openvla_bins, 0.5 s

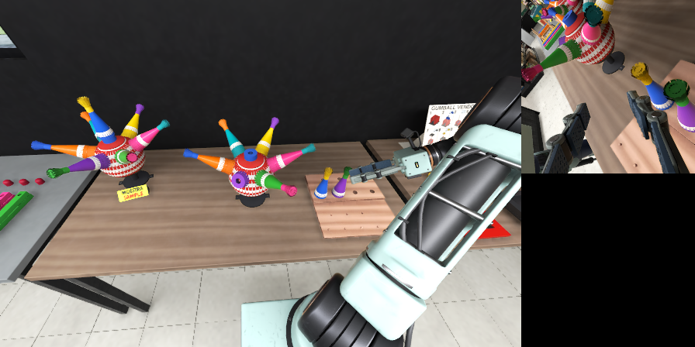R 321 6 643, -85 29 44, 35 -31 88, 58. Base. Camera 660, 0 -70 -71

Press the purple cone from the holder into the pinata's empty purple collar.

179 161 190 182 111 116 108 128 128 128
